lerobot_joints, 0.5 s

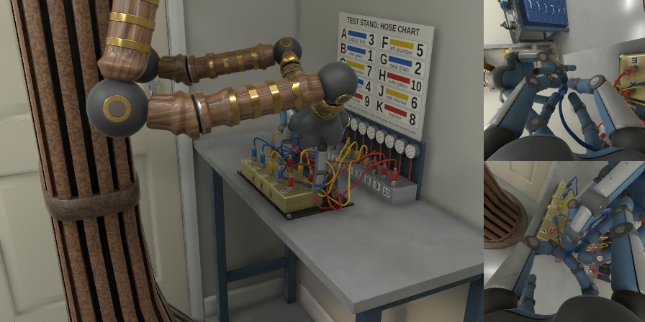R joints -18 -26 32 121 58 -91 10, 392 -198 1051, 19 68 -71, 96 -27 0, 0, tips 0 -9 163, 124 0 174, 0 10 163, -115 0 177. L joints -15 -4 -11 103 54 -87 -31, 398 -176 1074, -23 -80 -56, -58 57 -58, 26, tips 0 21 179, 23 0 179, 0 -25 179, -25 0 179. Torso joints 677. Camera -202 -1204 1485, 35 86 -38, 92 -39 -3
{"right_j1.pos": -17.8, "right_j2.pos": -26.3, "right_j3.pos": 31.5, "right_j4.pos": 120.5, "right_j5.pos": 58.0, "right_j6.pos": -90.6, "right_j7.pos": 9.7, "right_grip.pos": 0, "right_thumb_x.pos": 0.0, "right_thumb_y.pos": -8.9, "right_thumb_z.pos": 162.6, "right_index_x.pos": 124.2, "right_index_y.pos": 0.1, "right_index_z.pos": 174.0, "right_middle_x.pos": 0.0, "right_middle_y.pos": 9.6, "right_middle_z.pos": 162.7, "right_ring_x.pos": -115.2, "right_ring_y.pos": 0.0, "right_ring_z.pos": 177.0, "left_j1.pos": -15.0, "left_j2.pos": -3.9, "left_j3.pos": -11.0, "left_j4.pos": 103.3, "left_j5.pos": 54.1, "left_j6.pos": -87.1, "left_j7.pos": -31.3, "left_grip.pos": 13, "left_thumb_x.pos": 0.0, "left_thumb_y.pos": 21.1, "left_thumb_z.pos": 179.0, "left_index_x.pos": 22.6, "left_index_y.pos": 0.0, "left_index_z.pos": 178.8, "left_middle_x.pos": 0.4, "left_middle_y.pos": -24.8, "left_middle_z.pos": 178.8, "left_ring_x.pos": -24.8, "left_ring_y.pos": -0.1, "left_ring_z.pos": 178.8, "t1.pos": 677.4}

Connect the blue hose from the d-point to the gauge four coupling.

{"right_j1.pos": -17.8, "right_j2.pos": -26.3, "right_j3.pos": 31.5, "right_j4.pos": 120.6, "right_j5.pos": 58.0, "right_j6.pos": -90.5, "right_j7.pos": 9.6, "right_grip.pos": 0, "right_thumb_x.pos": 0.0, "right_thumb_y.pos": -0.6, "right_thumb_z.pos": 156.2, "right_index_x.pos": 128.5, "right_index_y.pos": 0.1, "right_index_z.pos": 171.5, "right_middle_x.pos": 0.0, "right_middle_y.pos": -3.6, "right_middle_z.pos": 152.3, "right_ring_x.pos": -115.3, "right_ring_y.pos": 0.0, "right_ring_z.pos": 176.9, "left_j1.pos": -15.0, "left_j2.pos": -3.9, "left_j3.pos": -11.0, "left_j4.pos": 103.3, "left_j5.pos": 54.1, "left_j6.pos": -87.1, "left_j7.pos": -31.3, "left_grip.pos": 5, "left_thumb_x.pos": 0.0, "left_thumb_y.pos": 11.6, "left_thumb_z.pos": 179.1, "left_index_x.pos": 13.5, "left_index_y.pos": 0.0, "left_index_z.pos": 179.1, "left_middle_x.pos": 0.4, "left_middle_y.pos": -15.7, "left_middle_z.pos": 179.0, "left_ring_x.pos": -15.7, "left_ring_y.pos": -0.1, "left_ring_z.pos": 179.0, "t1.pos": 677.5}
